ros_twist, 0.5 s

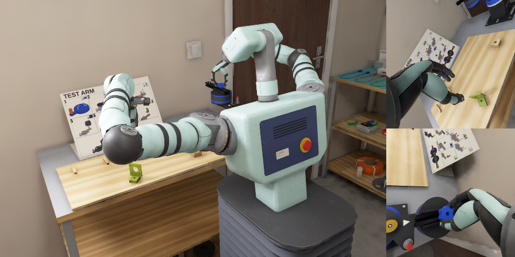R 570 -164 231, -15 -12 -98, 76 62 -19, 27, tips 12 19 104, 17 59 105, 3 59 106. L 339 363 231, 0 0 -100, -91 42 0, 42, tips 13 -12 105, 20 -66 105, 5 -67 105. Base. Camera -697 695 692, 80 -44 -41, -50 -86 -5

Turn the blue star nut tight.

right_twist: {linear: {x: 0.000, y: 0.000, z: 0.005}, angular: {x: 0.00, y: 0.01, z: 1.46}}
right_gripper: {position: 0.043}
right_thumb: {thumb_x: 0.002, thumb_y: -0.014, thumb_z: 0.000}
right_index: {index_x: -0.001, index_y: 0.021, index_z: 0.000}
right_middle: {middle_x: 0.001, middle_y: 0.019, middle_z: -0.001}
left_twist: {linear: {x: 0.000, y: 0.001, z: 0.000}, angular: {x: 0.00, y: 0.00, z: 0.00}}
left_gripper: {position: 0.043}
left_thumb: {thumb_x: 0.000, thumb_y: 0.000, thumb_z: 0.000}
left_index: {index_x: 0.000, index_y: 0.000, index_z: 0.000}
left_middle: {middle_x: 0.000, middle_y: 0.000, middle_z: 0.000}
cmd_vel: {linear: {x: 0.000, y: 0.000}, angular: {z: 0.000}}
